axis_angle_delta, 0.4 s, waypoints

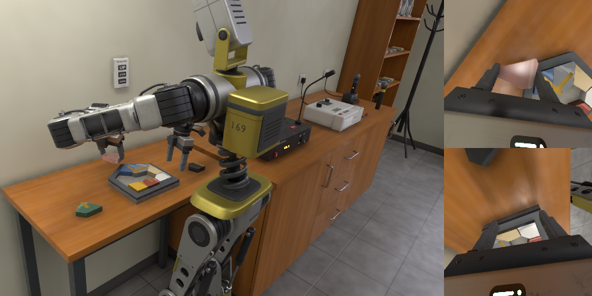R 288 -73 872, 4 15 -99, -97 26 0, 81. L 497 61 877, 15 -33 -93, -92 -39 -1, 70. Base. Camera -509 835 1502, 50 -76 -41, -80 -58 11

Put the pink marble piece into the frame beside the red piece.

right position: -0.6 -9.8 -1.3; rotation: -0.61 0.22 -0.76 10.4
left position: -4.4 0.7 0.0; rotation: -0.01 0.00 1.00 17.6; gripper: 5.9
base: 0.0 0.0 0.0
